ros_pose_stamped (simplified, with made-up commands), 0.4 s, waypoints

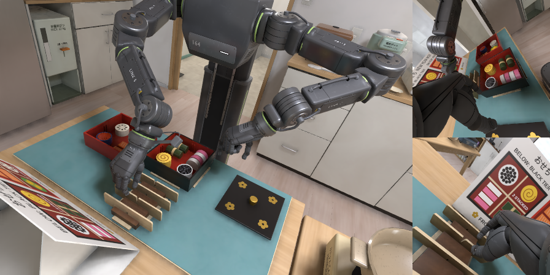R 624 84 794, 0 0 -100, 100 1 0, 7, tips 13 25 104, 13 53 106, 5 36 62, -9 34 55, -18 33 50. L 418 259 871, 0 0 -100, -43 90 0, 37, tips 13 -5 105, 12 -73 105, 5 -36 62, -8 -34 55, -18 -33 50. Base. Camera 927 381 1281, -75 -31 -59, -48 86 17
right_pose: {position: {x: 0.6237, y: 0.0840, z: 0.7939}, orientation: {x: 0.703, y: 0.711, z: -0.001, w: 0.002}}
right_gripper: {position: 0.0067}
right_thumb: {thumb_x: 0.0127, thumb_y: 0.0254, thumb_z: 0.1043}
right_index: {index_x: 0.0131, index_y: 0.0530, index_z: 0.1056}
right_middle: {middle_x: 0.0046, middle_y: 0.0364, middle_z: 0.0624}
right_ring: {ring_x: -0.0088, ring_y: 0.0339, ring_z: 0.0554}
right_little: {little_x: -0.0183, little_y: 0.0326, little_z: 0.0496}
left_pose: {position: {x: 0.4178, y: 0.2594, z: 0.8713}, orientation: {x: -0.219, y: 0.976, z: 0.000, w: 0.001}}
left_gripper: {position: 0.0366}
left_thumb: {thumb_x: 0.0129, thumb_y: -0.0054, thumb_z: 0.1048}
left_index: {index_x: 0.0124, index_y: -0.0729, index_z: 0.1054}
left_middle: {middle_x: 0.0053, middle_y: -0.0364, middle_z: 0.0621}
left_ring: {ring_x: -0.0080, ring_y: -0.0336, ring_z: 0.0555}
left_little: {little_x: -0.0176, little_y: -0.0330, little_z: 0.0495}
base: {forward: 0.0000, left: 0.0000, turn_left: 0.000}

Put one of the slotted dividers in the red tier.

right_pose: {position: {x: 0.6226, y: 0.0827, z: 0.7710}, orientation: {x: 0.703, y: 0.711, z: -0.001, w: 0.002}}
right_gripper: {position: 0.0071}
right_thumb: {thumb_x: 0.0126, thumb_y: 0.0246, thumb_z: 0.1045}
right_index: {index_x: 0.0130, index_y: 0.0532, index_z: 0.1056}
right_middle: {middle_x: 0.0045, middle_y: 0.0364, middle_z: 0.0625}
right_ring: {ring_x: -0.0089, ring_y: 0.0340, ring_z: 0.0555}
right_little: {little_x: -0.0181, little_y: 0.0326, little_z: 0.0495}
left_thumb: {thumb_x: 0.0130, thumb_y: -0.0055, thumb_z: 0.1048}
left_index: {index_x: 0.0124, index_y: -0.0731, index_z: 0.1054}
left_middle: {middle_x: 0.0053, middle_y: -0.0364, middle_z: 0.0622}
left_ring: {ring_x: -0.0081, ring_y: -0.0336, ring_z: 0.0554}
left_little: {little_x: -0.0174, little_y: -0.0330, little_z: 0.0496}
